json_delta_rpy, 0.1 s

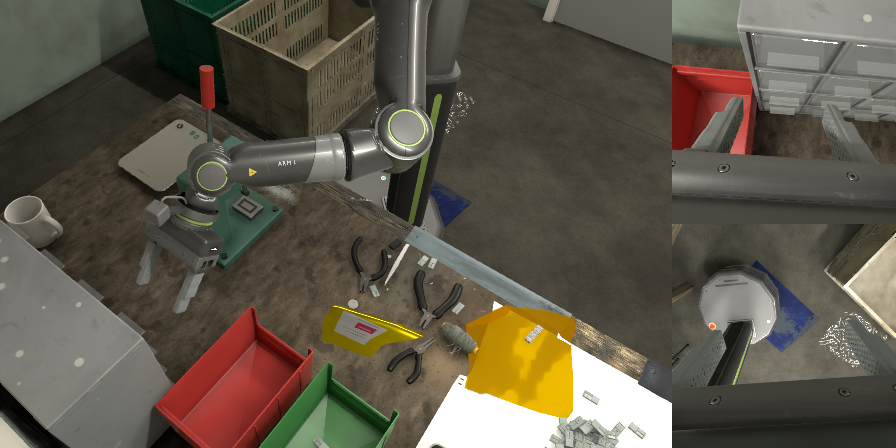R 311 -317 450, 0 0 -100, 0 -100 0, 110. L 523 696 285, 48 47 -74, 71 -71 0, 72. Camera 335 1152 1004, -11 -60 -79, -99 14 2

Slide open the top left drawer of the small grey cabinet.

{"left": {"position": {"x": 1.1, "y": 1.2, "z": -0.8}}}
